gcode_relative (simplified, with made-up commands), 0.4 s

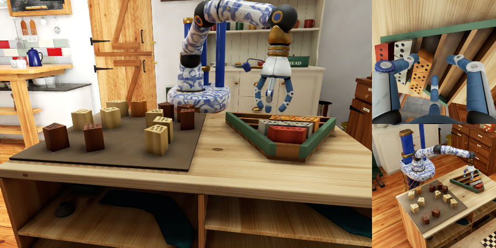R 571 328 109, 6 -6 -100, -95 30 -8, 61, tips 0 -42 145, 31 20 147, -30 19 148. Base. Camera 1319 192 285, -94 -16 -30, -17 99 -2

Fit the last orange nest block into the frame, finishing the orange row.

G91 G1 X-32.2 Y-75.3 Z-0.2 A4.1 B-1.4 C-41.8 S61.1
M100 (index) 0.8 0.3 -1.0
M100 (middle) 0.0 0.0 -1.0
